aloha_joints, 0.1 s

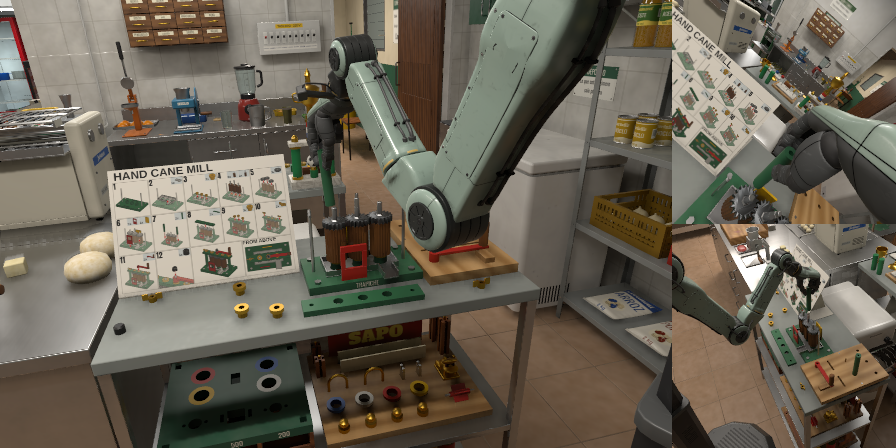R joints 12 20 116 -5 -96 5, 646 -125 256, 6 -2 -100, 94 -35 7, 12, tips 21 41 148, 31 72 150, 7 71 150, -13 52 68. Torso joints 834. Camera -122 492 515, 71 -59 -39, -66 -75 -5
[0.216, 0.354, 2.026, -0.092, -1.670, 0.096, 0.10, 0.021, 0.041, 0.148, 0.031, 0.072, 0.150, 0.007, 0.071, 0.150, -0.013, 0.052, 0.068, 0.834]

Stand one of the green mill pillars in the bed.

[0.095, 0.370, 2.071, -0.239, -1.756, 0.236, 0.00, 0.021, 0.061, 0.141, 0.029, 0.062, 0.146, 0.007, 0.061, 0.144, -0.013, 0.052, 0.068, 0.834]
